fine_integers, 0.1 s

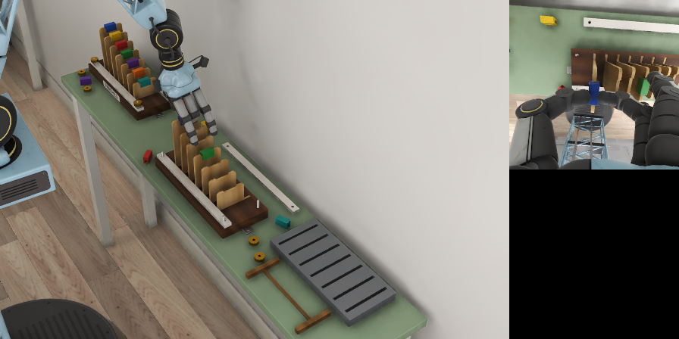R 577 15 189, 13 1 -99, 7 -100 0, 10, tips 0 -18 156, 30 95 176, 0 15 159, -30 95 176. Base. Camera -60 -1420 1284, 40 66 -63, 86 -51 0
57729,1521,18910,-31279,-1114,-1981,986,0,-1802,15606,3034,9471,17636,0,1515,15852,-3034,9491,17635,0,0,0

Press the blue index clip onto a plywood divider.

57704,1479,18900,-31296,-1116,-1905,0,0,84,14577,3034,9462,17644,0,-1557,13926,-3034,9452,17653,-1,1,0
